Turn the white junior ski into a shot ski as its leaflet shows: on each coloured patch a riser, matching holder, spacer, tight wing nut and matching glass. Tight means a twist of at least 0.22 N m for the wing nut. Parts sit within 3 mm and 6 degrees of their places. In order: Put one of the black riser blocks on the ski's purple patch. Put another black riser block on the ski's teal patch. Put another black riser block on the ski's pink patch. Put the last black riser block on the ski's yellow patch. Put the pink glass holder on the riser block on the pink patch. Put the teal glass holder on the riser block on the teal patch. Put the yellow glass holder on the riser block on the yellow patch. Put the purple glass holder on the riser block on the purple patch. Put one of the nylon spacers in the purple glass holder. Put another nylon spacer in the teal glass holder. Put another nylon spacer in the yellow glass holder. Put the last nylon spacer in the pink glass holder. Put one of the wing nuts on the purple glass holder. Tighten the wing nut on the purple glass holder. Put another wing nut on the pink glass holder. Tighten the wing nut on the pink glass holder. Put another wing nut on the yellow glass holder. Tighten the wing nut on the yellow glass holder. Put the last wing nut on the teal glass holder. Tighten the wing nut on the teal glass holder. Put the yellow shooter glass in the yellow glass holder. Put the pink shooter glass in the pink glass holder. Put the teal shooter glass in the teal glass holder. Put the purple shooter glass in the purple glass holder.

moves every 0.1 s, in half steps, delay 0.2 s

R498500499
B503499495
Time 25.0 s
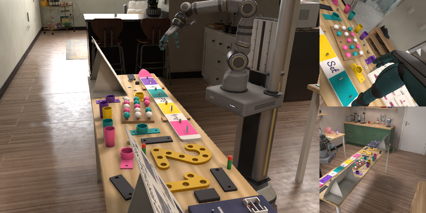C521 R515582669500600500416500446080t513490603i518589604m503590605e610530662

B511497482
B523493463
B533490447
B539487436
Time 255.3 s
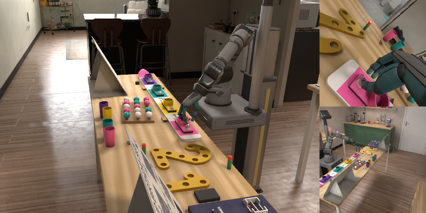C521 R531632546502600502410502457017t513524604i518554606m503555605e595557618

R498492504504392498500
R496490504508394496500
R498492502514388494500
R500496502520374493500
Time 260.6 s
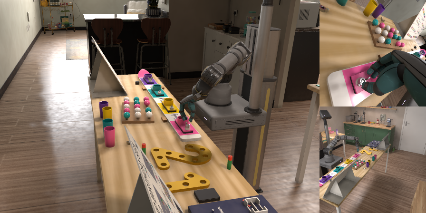C521 R530630546507600494429509570018t513524604i517554605m503555605e588574599

hold
R498492500502500502500
R500484500506500506500
R500478500512500512500
R502480500514500516500
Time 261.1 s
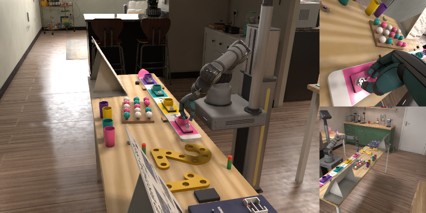C521 R530630546508599492428511569018t513524604i517555605m504555605e588573600

R500486500t499500500
R500492500506500508500
hold
hold
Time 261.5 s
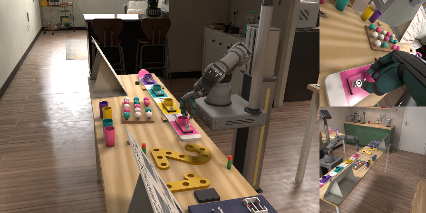C521 R530627546501600499428502569018t513524604i517555605m504555605e589575599

hold
B500502500
B500508500
B499516500
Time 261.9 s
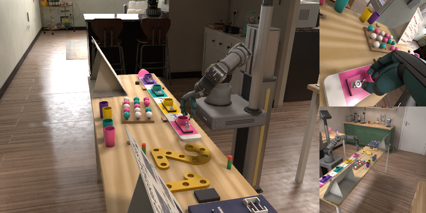C521 R530626546500600500428500569018t512524604i517555605m504555605e589576598

B499525500
B498534501
B498543501
B497550501
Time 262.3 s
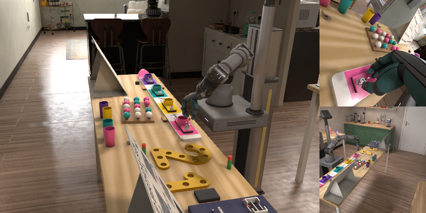C521 R531626541500600500428500569018t512524604i517555605m504555605e590576593

B497557501
B497562501
B497568501
B496572501
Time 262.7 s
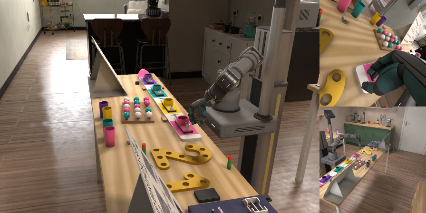C521 R538626522500600500428500569018t512524604i517555605m504555605e596576575

B496575501
B496576502
B496577502
B496577501
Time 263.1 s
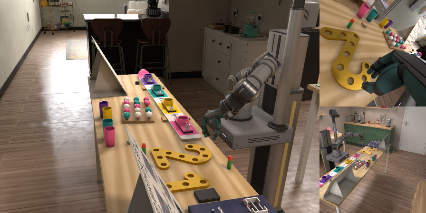C521 R547626495500600500428500569018t512524604i517555605m504555605e605576548

B496576501
B496573501
B496570501
B497565501
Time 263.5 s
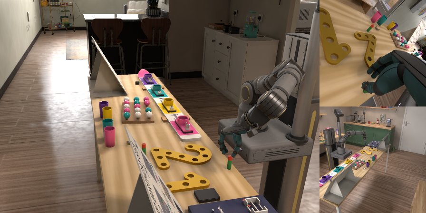C521 R557626466500600500427500569018t512524604i517555605m504555605e615576519

B497560501
B498553501
B498546501
B498537501
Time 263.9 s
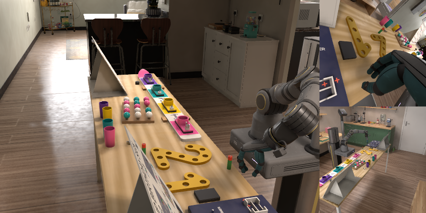C521 R565626441500600500427500568018t512524604i517555605m504555605e624576494

B498529501
B499520500
B500512500
hold
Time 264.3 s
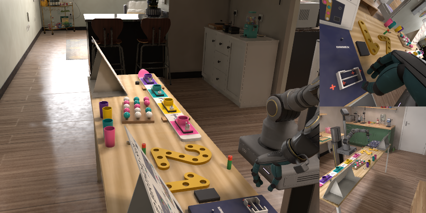C521 R571626426500600500427500568018t512524604i517555605m504555605e629575479

hold
hold
R482500518t500497500i500502500m500503500
R465500537500498500500
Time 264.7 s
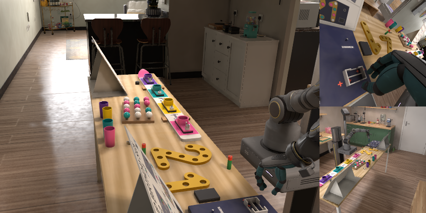C521 R572626423500600500427500568018t512524604i517555605m504555605e630575476

R437498563500496500500
R421498579500494500500
R409500591500494500500
R401500599500494500500
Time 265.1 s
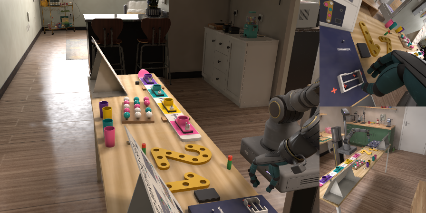C521 R567626428500600500426500568022t512522604i517556605m503557605e630573478

R399500601500494502500
R397500603500494502500
R399500603502494502500
R399500603502494500500
